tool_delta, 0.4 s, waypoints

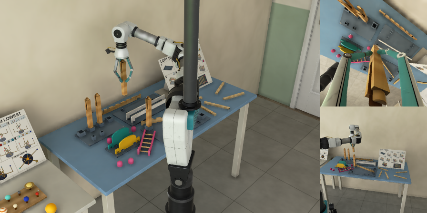R -213 988 1919, 0 100 0, 70 0 71, 19, tips 0 -10 200, 16 10 201, -16 10 201. Base. Camera 1296, 0 52 85, 100 0 0

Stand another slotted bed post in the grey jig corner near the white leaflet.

R441654571500499500485t500508498i483494494m519493494 B500500500
